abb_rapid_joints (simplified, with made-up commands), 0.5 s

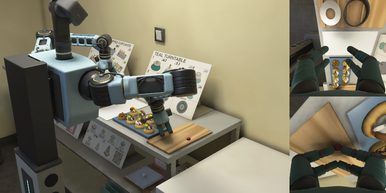R joints 100 46 -123 123 64 -71 25, 424 -190 22, 25 -15 -96, 52 85 0, 11, tips 19 -14 109, 19 14 108, -19 6 108, -19 -6 108. L joints 111 66 -106 119 -81 89 52, 412 254 165, 0 0 -100, 100 0 0, 43, tips 19 30 131, 19 -30 131, -19 -30 131, -19 29 131. Torso joints 709. Base. Camera -552 -1180 774, 60 70 -37, 76 -65 -1
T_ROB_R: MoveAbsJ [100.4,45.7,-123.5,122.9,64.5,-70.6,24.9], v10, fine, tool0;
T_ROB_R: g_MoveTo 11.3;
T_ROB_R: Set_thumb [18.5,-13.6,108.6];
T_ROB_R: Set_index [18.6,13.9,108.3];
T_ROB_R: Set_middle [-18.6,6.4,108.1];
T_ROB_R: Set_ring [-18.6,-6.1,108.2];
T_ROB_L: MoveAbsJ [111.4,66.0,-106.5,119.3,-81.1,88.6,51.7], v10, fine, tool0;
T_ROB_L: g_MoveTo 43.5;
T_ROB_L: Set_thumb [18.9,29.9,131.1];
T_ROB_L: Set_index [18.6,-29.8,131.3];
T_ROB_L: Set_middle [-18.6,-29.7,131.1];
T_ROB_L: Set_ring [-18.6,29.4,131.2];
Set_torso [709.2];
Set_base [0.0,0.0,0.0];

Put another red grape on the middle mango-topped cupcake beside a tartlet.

T_ROB_R: MoveAbsJ [103.4,40.3,-118.8,120.9,71.1,-72.1,17.9], v100, fine, tool0;
T_ROB_R: g_MoveTo 0.0;
T_ROB_R: Set_thumb [18.5,-9.4,105.5];
T_ROB_R: Set_index [18.6,6.7,104.6];
T_ROB_R: Set_middle [-18.6,0.2,104.4];
T_ROB_R: Set_ring [-18.6,0.1,104.5];
T_ROB_L: MoveAbsJ [111.4,66.0,-106.5,119.3,-81.1,88.5,51.7], v10, fine, tool0;
T_ROB_L: g_MoveTo 43.4;
T_ROB_L: Set_thumb [18.9,30.0,131.1];
T_ROB_L: Set_middle [-18.6,-29.4,131.1];
T_ROB_L: Set_ring [-18.6,29.2,131.2];
Set_base [0.0,0.1,0.0];
